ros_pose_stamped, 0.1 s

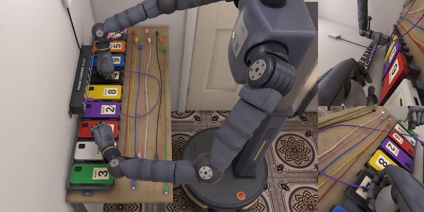R 615 -151 34, -3 -18 -98, -14 97 -17, 0, tips 19 41 106, 20 52 107, 6 44 66, -10 42 58, -22 41 52. L 632 195 80, 64 -42 -64, 2 85 -53, 1, tips 17 -35 106, 18 -58 108, 6 -43 74, -10 -40 66, -21 -39 59. Base. Camera 368 805 1144, 2 -58 -82, -100 -3 0
right_pose: {position: {x: 0.6148, y: -0.1512, z: 0.0338}, orientation: {x: 0.068, y: -0.993, z: 0.089, w: 0.021}}
right_gripper: {position: 0.0000}
right_thumb: {thumb_x: 0.0190, thumb_y: 0.0412, thumb_z: 0.1063}
right_index: {index_x: 0.0200, index_y: 0.0518, index_z: 0.1071}
right_middle: {middle_x: 0.0062, middle_y: 0.0439, middle_z: 0.0659}
right_ring: {ring_x: -0.0101, ring_y: 0.0419, ring_z: 0.0581}
right_little: {little_x: -0.0218, little_y: 0.0412, little_z: 0.0523}
left_pose: {position: {x: 0.6316, y: 0.1954, z: 0.0802}, orientation: {x: -0.086, y: 0.902, z: -0.264, w: 0.332}}
left_gripper: {position: 0.0006}
left_thumb: {thumb_x: 0.0172, thumb_y: -0.0353, thumb_z: 0.1062}
left_index: {index_x: 0.0183, index_y: -0.0583, index_z: 0.1078}
left_middle: {middle_x: 0.0058, middle_y: -0.0434, middle_z: 0.0738}
left_ring: {ring_x: -0.0100, ring_y: -0.0401, ring_z: 0.0658}
left_little: {little_x: -0.0214, little_y: -0.0388, little_z: 0.0591}
base: {forward: 0.0000, left: 0.0000, turn_left: 0.000}

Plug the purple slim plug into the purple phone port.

right_pose: {position: {x: 0.6149, y: -0.1514, z: 0.0340}, orientation: {x: 0.068, y: -0.993, z: 0.090, w: 0.020}}
right_gripper: {position: 0.0030}
right_thumb: {thumb_x: 0.0180, thumb_y: 0.0332, thumb_z: 0.1063}
right_index: {index_x: 0.0180, index_y: 0.0608, index_z: 0.1081}
right_middle: {middle_x: 0.0062, middle_y: 0.0429, middle_z: 0.0739}
right_ring: {ring_x: -0.0101, ring_y: 0.0399, ring_z: 0.0651}
right_little: {little_x: -0.0211, little_y: 0.0399, little_z: 0.0580}
left_pose: {position: {x: 0.6313, y: 0.1956, z: 0.0803}, orientation: {x: -0.086, y: 0.902, z: -0.264, w: 0.332}}
left_gripper: {position: 0.0004}
left_thumb: {thumb_x: 0.0173, thumb_y: -0.0354, thumb_z: 0.1062}
left_index: {index_x: 0.0182, index_y: -0.0580, index_z: 0.1076}
left_middle: {middle_x: 0.0057, middle_y: -0.0435, middle_z: 0.0739}
left_ring: {ring_x: -0.0101, ring_y: -0.0402, ring_z: 0.0657}
left_little: {little_x: -0.0211, little_y: -0.0389, little_z: 0.0592}
base: {forward: 0.0002, left: 0.0000, turn_left: 0.000}
